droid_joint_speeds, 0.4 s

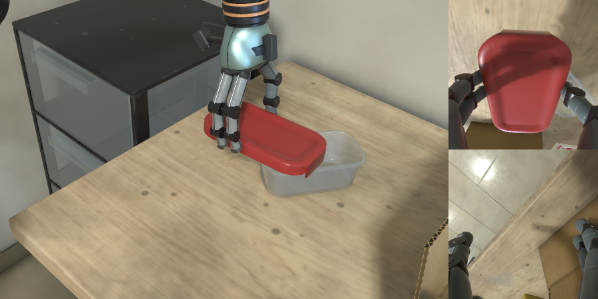R joints 105 -23 9 7 -113 -65, 622 18 151, 0 0 -100, 0 100 0, 126, tips 0 -75 146, 12 74 147, -12 74 147. L joints -18 127 67 -38 84 31, 480 575 124, 10 -17 -98, 65 76 -6, 91, tips 0 55 146, 12 -53 147, -12 -53 147. Torso joints 452. Camera 382 -16 548, 8 78 -62, 100 -6 5

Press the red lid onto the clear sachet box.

[-0.02, 0.00, 0.03, -0.01, -0.02, 0.00, 0.00, 0.000, 0.000, 0.000, 0.000, 0.000, 0.000, 0.000, 0.000, 0.000, -0.48, 0.27, -0.42, 0.35, -0.17, 0.98, 0.40, 0.000, 0.000, 0.000, 0.000, 0.000, 0.000, 0.000, 0.000, 0.000, 0.000]
